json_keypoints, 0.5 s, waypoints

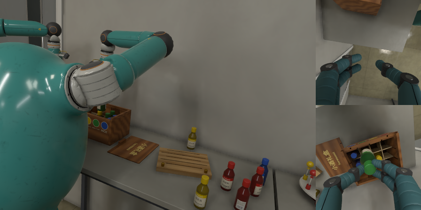R 417 41 267, 2 9 -100, 25 96 9, 11, tips 0 -14 145, 12 14 146, -12 14 146. L 393 331 270, 0 -1 -100, -99 -12 0, 28, tips 0 23 145, 12 -22 147, -12 -22 146. Base. Camera -456 -618 541, 88 37 -29, 42 -90 12
{"right": {"points": [413.9, 30.6, 386.6, 412.9, 26.4, 265.7, 420.7, 56.2, 268.6], "thumb": [0.0, -14.0, 144.6], "index": [11.5, 14.3, 145.8], "middle": [-11.5, 13.9, 146.1]}, "left": {"points": [392.9, 332.5, 390.2, 369.5, 328.1, 270.2, 417.1, 333.8, 270.3], "thumb": [0.0, 23.2, 145.2], "index": [11.5, -21.7, 147.1], "middle": [-11.5, -21.9, 146.5]}, "base": [0.0, 0.0, 0.000]}

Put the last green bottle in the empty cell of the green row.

{"right": {"points": [414.3, 32.1, 298.4, 414.1, 30.9, 177.9, 419.1, 50.2, 179.4], "thumb": [0.0, -1.0, 139.1], "index": [11.5, 4.9, 142.5], "middle": [-11.5, 2.3, 141.8]}, "left": {"points": [392.6, 332.3, 390.3, 369.3, 328.0, 270.2, 417.1, 333.6, 270.4], "thumb": [0.0, 22.5, 145.2], "index": [11.5, -21.3, 147.0], "middle": [-11.5, -21.1, 146.4]}}
